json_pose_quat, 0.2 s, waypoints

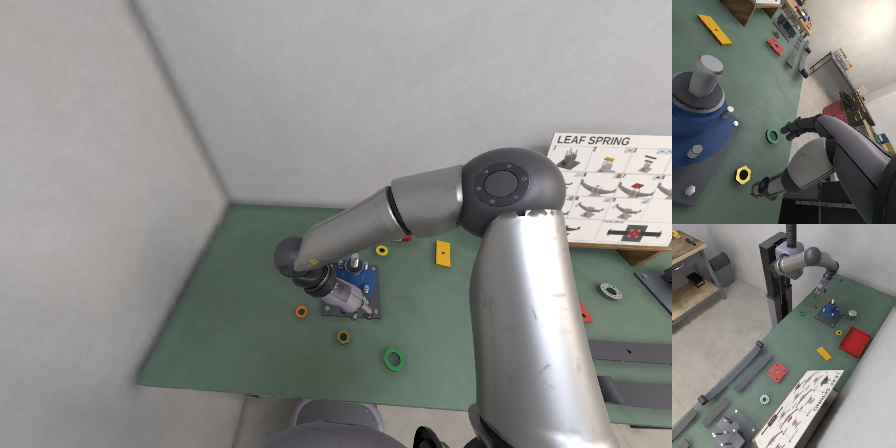R 321 -5 150, 0 0 -100, -24 -97 0, 72, tips 12 -3 104, 20 82 105, 6 82 105, -9 34 55. Base. Head 4 49. Camera 128 5 646, 66 5 -75, 7 -100 0
{"arm": {"position": [0.321, -0.005, 0.150], "rotation": [0.001, -0.993, 0.121, -0.002], "gripper": 0.072, "thumb": [0.012, -0.003, 0.104], "index": [0.020, 0.082, 0.105], "middle": [0.006, 0.082, 0.105], "ring": [-0.009, 0.034, 0.055]}, "base": [0.000, 0.000, 0.000], "head": [0.075, 0.849]}

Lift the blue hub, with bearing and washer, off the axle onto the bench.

{"arm": {"position": [0.385, -0.013, 0.204], "rotation": [-0.001, -0.993, 0.122, -0.001], "thumb": [0.013, -0.002, 0.104], "middle": [0.005, 0.081, 0.105]}}
